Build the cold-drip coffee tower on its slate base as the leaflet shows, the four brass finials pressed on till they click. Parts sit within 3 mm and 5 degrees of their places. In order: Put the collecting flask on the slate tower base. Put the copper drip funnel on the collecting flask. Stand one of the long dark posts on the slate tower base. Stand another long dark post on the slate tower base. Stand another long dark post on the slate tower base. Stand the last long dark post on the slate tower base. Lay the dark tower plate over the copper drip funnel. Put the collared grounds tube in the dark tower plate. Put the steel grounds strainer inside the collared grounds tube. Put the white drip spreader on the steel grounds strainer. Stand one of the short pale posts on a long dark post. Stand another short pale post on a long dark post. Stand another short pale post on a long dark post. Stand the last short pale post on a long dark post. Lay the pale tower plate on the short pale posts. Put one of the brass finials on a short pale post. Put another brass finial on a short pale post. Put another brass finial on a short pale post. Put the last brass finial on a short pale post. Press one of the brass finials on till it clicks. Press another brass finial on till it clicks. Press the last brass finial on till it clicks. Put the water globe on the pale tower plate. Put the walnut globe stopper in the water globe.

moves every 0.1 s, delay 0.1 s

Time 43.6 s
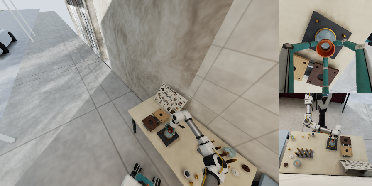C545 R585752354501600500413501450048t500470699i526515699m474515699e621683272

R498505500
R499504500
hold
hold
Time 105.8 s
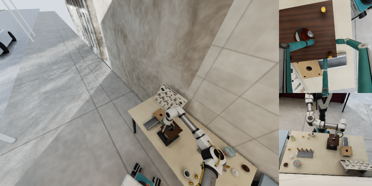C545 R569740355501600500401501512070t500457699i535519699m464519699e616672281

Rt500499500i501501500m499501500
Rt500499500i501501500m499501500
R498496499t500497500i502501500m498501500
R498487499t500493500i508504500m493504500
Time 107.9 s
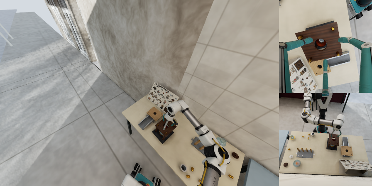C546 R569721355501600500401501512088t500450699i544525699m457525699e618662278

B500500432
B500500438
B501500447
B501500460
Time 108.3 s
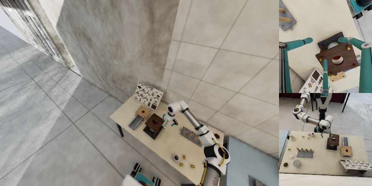C545 R569721355501600500401501512088t500450699i544525699m457525699e617662280

B500500476
hold
hold
hold
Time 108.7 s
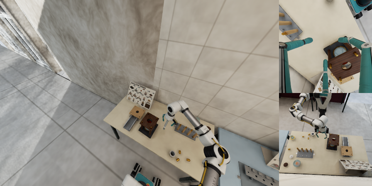C545 R568721355501600500401501511088t500450699i544525699m457525699e616662282

hold
hold
R508502492
R519507484
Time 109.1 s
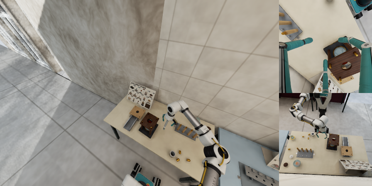C545 R569721355501600500401501512088t500450699i544525699m457525699e616663281

R533512473500499500500
R543516466
R548518461
R550518460
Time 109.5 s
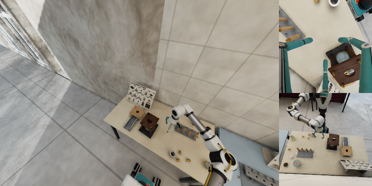C545 R581725346501600500401501511088t500450699i544525699m457525699e628666268

R549518460500499500500
R549518460
R549519460499499500500
R550519460499499500500
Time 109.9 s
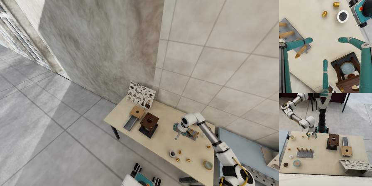C545 R598732333501600501400501510088t500450699i544525699m457525699e637669251

R550519460
R550518460500499500500
R550518460
R550518460500499500500
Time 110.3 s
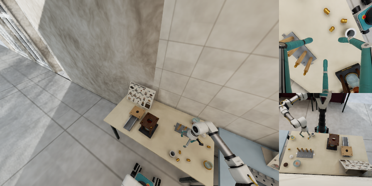C545 R616740319500600500400500509088t500450699i544525699m457525699e643671232

R550519460
R549519460
R550518460500499500500
R550518460
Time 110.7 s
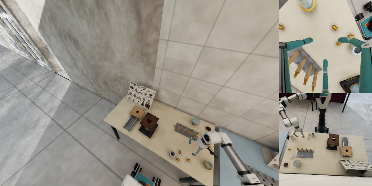C545 R634747306500600500400500508088t500450699i544525699m457525699e645672215

R550518460e500494462
R550519460500499499500e498496463
R549519461e497498467
R546520463500499500500e497499474
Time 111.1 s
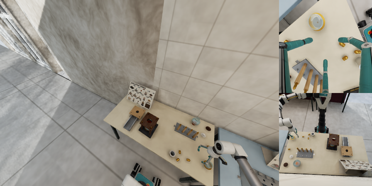C545 R651754293500600500400500506088t500450699i544525699m457525699e644670202

R534523472e498501484
R521523482e498505491
R508516492e499506498
R502507497
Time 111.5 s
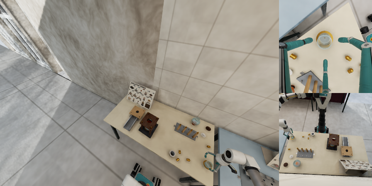C545 R663762284499600500400499506088t500450699i544525699m457525699e643671198

R499501499500500499500
hold
hold
R498506501t500503500i497499500m503499500
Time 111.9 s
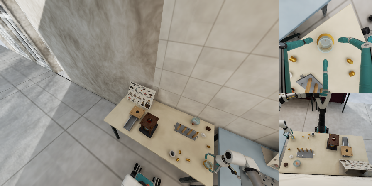C545 R663764283500600500400500506088t500450699i544525699m457525699e643671198

R498513501t500505500i496498500m505498500
R498518501t500505500i496498500
R498516500t500505500i496497500m504497500
R498510499t500505500i496497500m504497500
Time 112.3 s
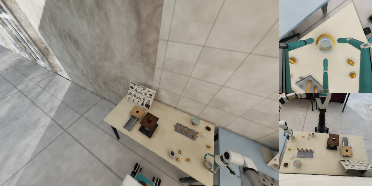C545 R663768284500600500400500506078t500455699i540523699m461523699e643673199

Rt500501500i498499500m502499500
Rt500506499i492496499m508496499
Rt500501500i498499500m501500500
Rt500504500i495497500m505497500
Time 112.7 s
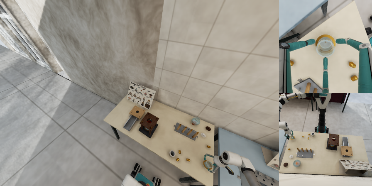C545 R663771284500600500400500506065t500461699i534519699m467519699e643673200

Rt500498501i502501501m497501501
hold
R498497500
Rm499501500
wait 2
Rt500503500i497498500m503498500
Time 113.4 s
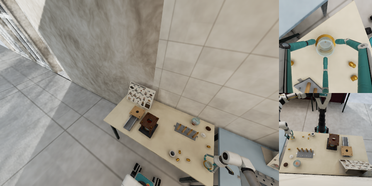C545 R663770284500600500400500506068t500459699i535520700m465520700e643673200

Rt500508500i495497500m508496500
Rt500510500m505497500
Rt500505500i495497500m505497500
Rt500501500i498499500m502499500
Rt500505499i493496498m508495498
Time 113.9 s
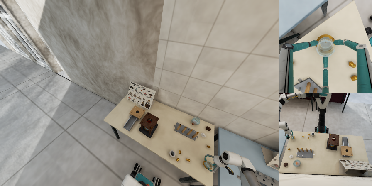C545 R663770284500600500400500506053t500468700i529517700m472516700e643673200

Rt500512497i485491496m515491496
Rt500517495i479488493m521488493
R498496499m520488494
R498485500t500515496i480487494
R495473502
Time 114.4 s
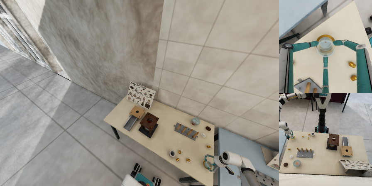C545 R663770283500600500400500506050t500470698i528517699m473516699e643673199

R482465512
R466464522
R453468532
R448472536
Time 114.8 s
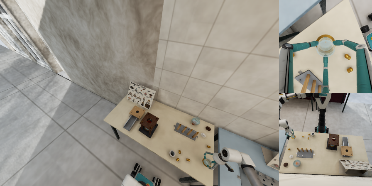C545 R654758290500600500400500506050t500470698i528516699m473516699e643671202

R446475536
R446476536e502499534
R445476536e501499537
R445476536
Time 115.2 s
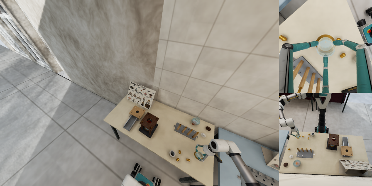C545 R636751302500600500400500506050t500470698i528516699m473516699e644671214

R446477536
R446477537
R446477536
R445477537
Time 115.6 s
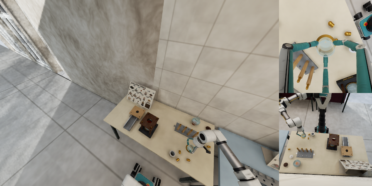C545 R618743315500600500400500506050t500470698i528516699m473516699e643672230

R446477536m519487494
R446477536
R446477536
R446477536500499500500
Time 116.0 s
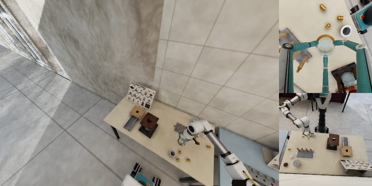C545 R599736327500600500400500506050t500470698i528516699m473516699e638671248

R445477536
R446476536
R445477536i481486494m519487494e471490548
R446477536e469487546
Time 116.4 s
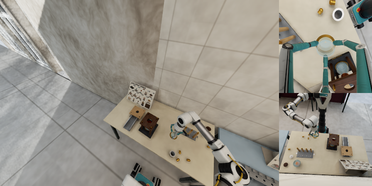C545 R581729339500600500400500505050t500469698i528516699m473516699e628668266

R445477536
R446477536
R446477536
R446477536
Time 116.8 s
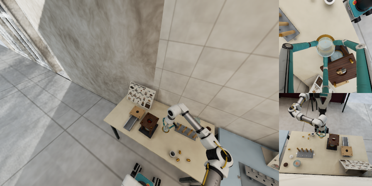C545 R563722352500600499400500505050t500469698i528516699m473515699e615663282

R445477536
R445477536
R445479536
R446483535
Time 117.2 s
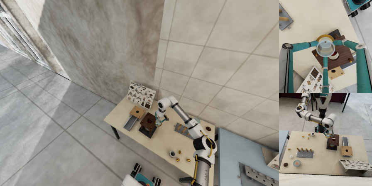C545 R545714364500600499400500505050t500469698i528516699m473515699e597658295

R451496532
R458510527
R473522518
R486527508
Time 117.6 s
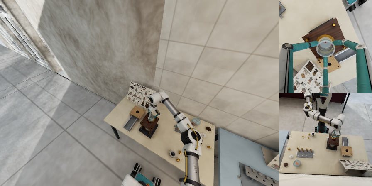C546 R531716374500600499400500505050t500469698i528516699m473515699e582657302

R496520502
hold
hold
hold
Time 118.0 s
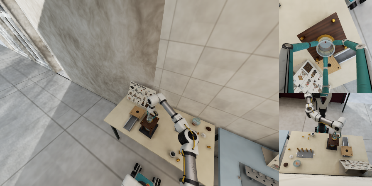C546 R530722375500600500400500505050t500469698i528516699m473515699e581659303

hold
R499498499
Rt500515497i481486494m518486494
R500499499
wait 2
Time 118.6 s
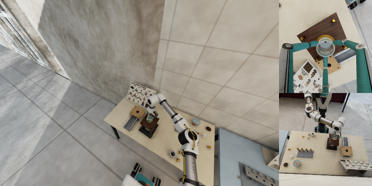C546 R530722375500600500400500505050t500469699i528515699m473515699e581660303

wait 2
R499499500
R500500501
R500502501
R500504501
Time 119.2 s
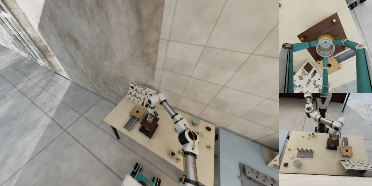C546 R530723375500600500400500505050t500469699i528515699m473515699e581660303

R499505500
R499505500
R498505499
R498505499
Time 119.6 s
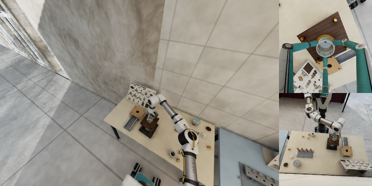C546 R530725375500600500400500505050t500469699i528515699m473515699e581661303

R498506499
R499505499
R499505499
R499505499
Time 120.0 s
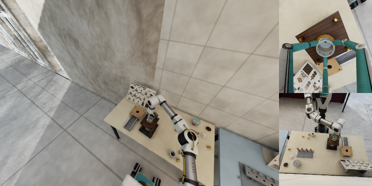C546 R530727375500600500400500505050t500469699i528515699m473515699e581662302

R499505499
R498505500
R498505500
R498505499i482486494
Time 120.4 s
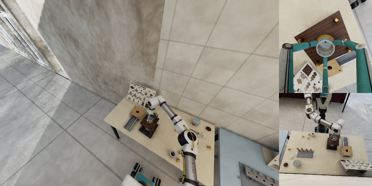C546 R530730375500600500400500505050t500469699i528515699m473515699e581664302

R499505499
R499504499
hold
R499498500
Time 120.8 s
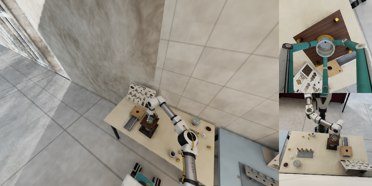C545 R530731376500600500400500505050t500469699i528515699m473514699e582664303

hold
hold
R499499499
hold
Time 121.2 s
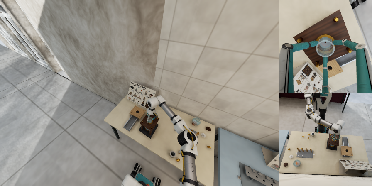C545 R530731376500600500400500505050t500469699i528515699m473514699e581664303

hold
R499500499t500512497i486489496m515490496
Rt500505499i495496499m506496499
Rt500499500i501500500m499500500
R499500499t500499500i501501500m499501500
R499499499t500498500i501501500m499501500
R499496499t500498500i502501500m498501500
R499485499t500495500i504502500m495502500
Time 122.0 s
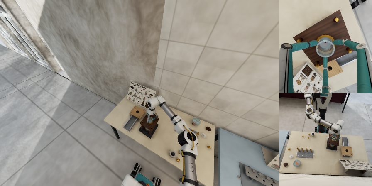C546 R531731375500600500400500505055t500466699i530516699m471516699e582664302

R500473497t500493500i506504500m492505500
R506465489m494504500
R515466477
R526482463t500499501
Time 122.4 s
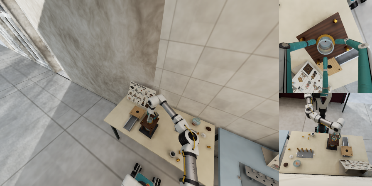C546 R532723373500600500400500505070t500459699i536520699m464520699e586660301

R535499452
R539513446
R540519445
R538522445
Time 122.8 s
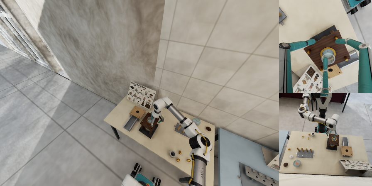C546 R544722358500600501400500505070t500458700i536520699m463521699e606663290

R538523446
R537524446499500500500
R538523446
R538523446
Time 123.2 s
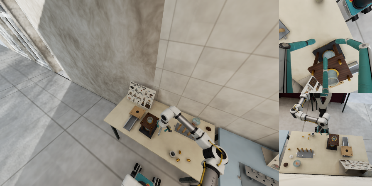C545 R557731340500600501400500505070t500458700i536520699m463521699e622669275

R538522446
R537524446
R537526447
R536530449
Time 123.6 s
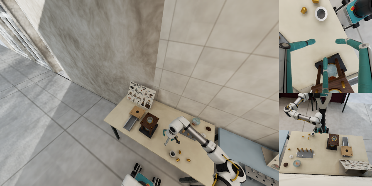C545 R571740321500600501400500505070t500458700i536520699m463521699e635674255

R534534452
R526543462
R518551473
R508551486
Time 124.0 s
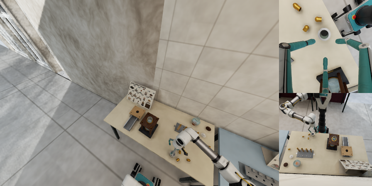C545 R582753307500600501400500505070t500458700i536520699m463521699e640679238

R503542494
R499526499
hold
hold
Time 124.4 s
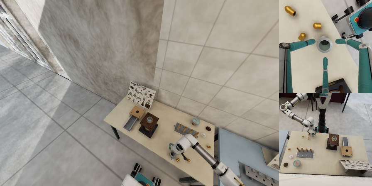C545 R584767304500600500400500505070t500458700i536520699m463521699e639684236

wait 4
R498498500
hold
hold
R499503501
R500508502
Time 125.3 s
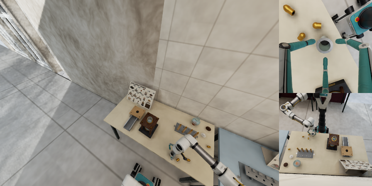C545 R584767304500600500400500505070t500458700i536520699m463521699e639684236

R500512501
R500512501
R499508500500500500500
hold
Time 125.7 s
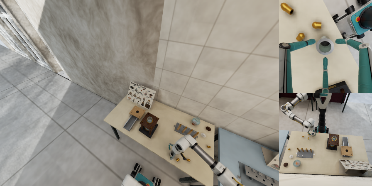C545 R584771305500600500400500505070t500458700i536520699m463521699e639686236

hold
hold
Rt500503500i498499501m502499501
Rt500509500i493496501m507496501
Rt500502499i498500500m502499500
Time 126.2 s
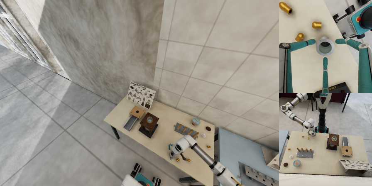C545 R584772305500600500400500505064t500462700i534519700m466519700e639686236

Rt500507498i492496498m509496498
Rt500513497i484491496m516491496
Rt500519496i478487494m522487494
R499496500i480488495
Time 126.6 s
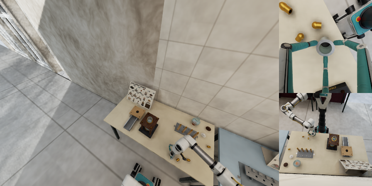C545 R584772305500600500400500505052t500468698i528517698m472516698e639686236

R499486500m519489495e503492498
R498473501t500515497e503487501
R492459508e502483510
R485450517
